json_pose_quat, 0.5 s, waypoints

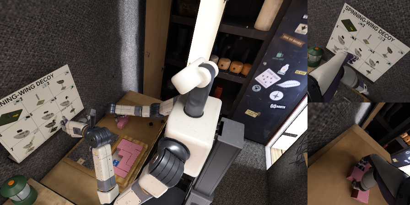R 617 -279 812, 0 0 -100, 0 -100 0, 45, tips 15 16 124, 24 77 126, 6 76 125, -10 40 66, -22 39 59. L 559 135 1221, 60 -72 -36, -77 -64 -3, 96, tips 15 12 123, 21 -106 124, 4 -106 125, -13 -107 122, -28 -104 102. Base. Camera 16 535 1841, 27 -71 -65, -91 -41 7
{"right": {"position": [0.617, -0.279, 0.812], "rotation": [0.001, 1.000, -0.001, 0.002], "gripper": 0.045, "thumb": [0.015, 0.016, 0.124], "index": [0.024, 0.077, 0.126], "middle": [0.006, 0.076, 0.125], "ring": [-0.010, 0.040, 0.066], "little": [-0.022, 0.039, 0.059]}, "left": {"position": [0.559, 0.135, 1.221], "rotation": [0.233, 0.742, -0.358, 0.517], "gripper": 0.096, "thumb": [0.015, 0.012, 0.123], "index": [0.021, -0.106, 0.124], "middle": [0.004, -0.106, 0.125], "ring": [-0.013, -0.107, 0.122], "little": [-0.028, -0.104, 0.102]}, "base": [0.000, 0.000, 0.000]}

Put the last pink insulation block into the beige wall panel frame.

{"right": {"gripper": 0.023, "thumb": [0.015, 0.020, 0.124], "index": [0.024, 0.067, 0.126], "middle": [0.006, 0.071, 0.125], "little": [-0.021, 0.040, 0.059]}}
